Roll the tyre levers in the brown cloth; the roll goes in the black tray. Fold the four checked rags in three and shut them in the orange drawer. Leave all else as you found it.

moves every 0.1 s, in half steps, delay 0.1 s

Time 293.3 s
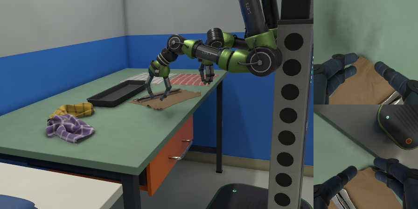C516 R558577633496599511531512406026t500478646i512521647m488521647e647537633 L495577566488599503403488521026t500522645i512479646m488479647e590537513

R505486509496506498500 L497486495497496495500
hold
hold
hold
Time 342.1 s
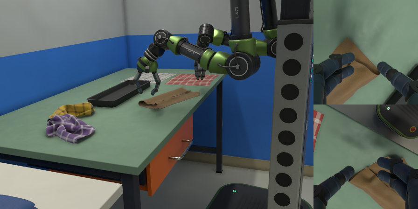C516 R551574645494600507518508402036t500473646i512526647m488526647e641539626 L484573576493600507401493507036t500527645i512474647m488474647e575541523

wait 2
L500500500
R502500499e503494501 Le500494500
Re504486500 Le502486499
Re507476500 L502500499e505476497
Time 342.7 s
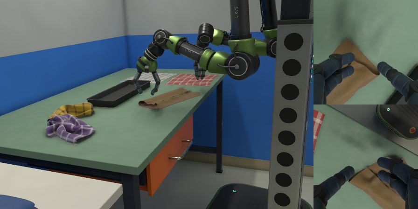C516 R551573646494600507518508402036t500473646i512526647m488526647e641539626 L484573576493600506401493507036t500527645i512474647m488474647e574541523

Re507468500 Le507468496
Re509460499 Le507462496
R502502499e509454499 Le507456496
Re509450499 Le507450496
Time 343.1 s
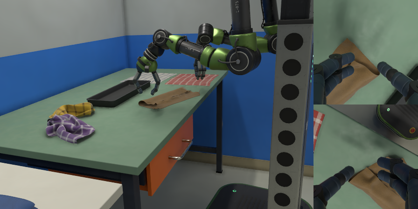C516 R551573645494600507518508402036t500473646i512526647m488526647e642533626 L484573576493600506400493507036t500527645i512474647m488474647e575535523

Re509446499 Le507446496
Re507444500 Le507444496
Re506444499 Le505444497
Re504444500 Le503444498
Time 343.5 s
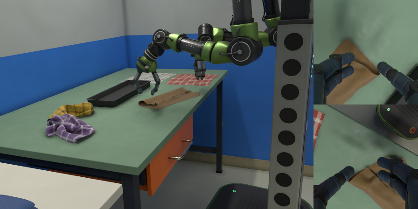C516 R550574645494600507518508402036t500473646i512526647m488526647e643526626 L484573576493600506400493507036t500527645i512474647m488474647e576528522

R502498499e503444501 Le502444499
Re502448499 Le502448499
Re500452500 Le500452500
Re500460500 Le500460500
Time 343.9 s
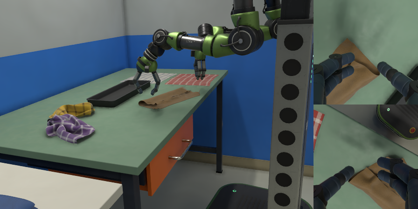C516 R551574645494600507518508402036t500473646i512526647m488526647e643517626 L484573576493600506400493507036t500527645i512474647m488474647e576519522

R502498499e500466500 Le498466501
Re500474500 L502496499
hold
hold
